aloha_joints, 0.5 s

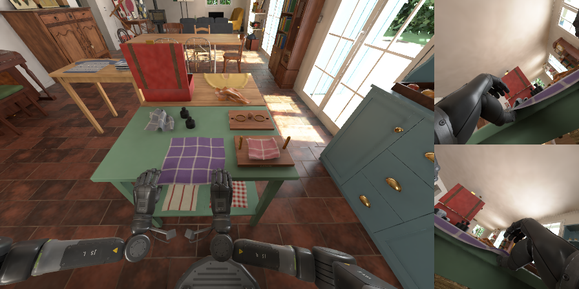R joints 26 19 -81 104 -84 -80 95, 431 4 24, 94 1 -34, 34 1 94, 45, tips 15 17 125, 21 76 125, 4 77 125, -12 77 122, -28 79 109. L joints 42 58 -100 116 -78 -88 122, 430 230 23, 94 -1 -34, -34 0 -94, 45, tips 15 -17 125, 21 -77 125, 4 -77 125, -13 -77 122, -28 -80 109. Torso joints 238. Base. Head 0 40. Camera 121 1 528, 70 0 -71, 0 -100 0
[0.727, 1.014, -1.738, 2.033, -1.361, -1.532, 2.136, 0.47, 0.015, -0.017, 0.125, 0.021, -0.077, 0.125, 0.004, -0.077, 0.125, -0.013, -0.077, 0.122, -0.028, -0.080, 0.109, 0.453, 0.331, -1.411, 1.809, -1.471, -1.398, 1.656, 0.47, 0.015, 0.017, 0.125, 0.021, 0.076, 0.125, 0.004, 0.077, 0.125, -0.012, 0.077, 0.122, -0.028, 0.079, 0.109, 0.238, 0.000, 0.000, 0.000, -0.001, 0.699]

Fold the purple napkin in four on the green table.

[0.719, 1.011, -1.740, 2.027, -1.369, -1.538, 2.140, 0.26, 0.015, -0.028, 0.124, 0.021, -0.067, 0.125, 0.004, -0.067, 0.125, -0.013, -0.065, 0.122, -0.028, -0.068, 0.109, 0.448, 0.331, -1.414, 1.802, -1.478, -1.400, 1.663, 0.27, 0.015, 0.026, 0.124, 0.021, 0.066, 0.125, 0.004, 0.066, 0.125, -0.012, 0.066, 0.122, -0.027, 0.068, 0.109, 0.238, 0.000, 0.000, 0.000, -0.001, 0.699]
